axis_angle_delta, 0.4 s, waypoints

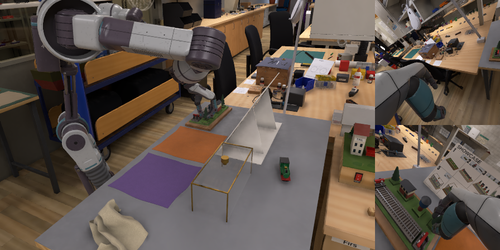R 548 -185 920, 0 0 -100, 81 -59 0, 13, tips 21 40 153, 34 73 155, 9 73 155. L 522 403 1128, 0 0 -100, -100 0 0, 35, tips 21 -20 153, 21 -96 155, 9 -54 93. Base. Camera -97 -1350 1506, 38 82 -44, 90 -44 -3

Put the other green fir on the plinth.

right position: 0.0 0.0 -0.3; gripper: 0.0; thumb: 0.1 0.7 -0.2; index: -0.1 -0.5 -0.1; middle: 0.0 -0.3 -0.1
left position: 0.0 0.0 0.0; thumb: 0.0 0.0 0.0; index: 0.0 0.0 0.0; middle: 0.0 0.0 -0.1
base: 0.0 0.0 0.0
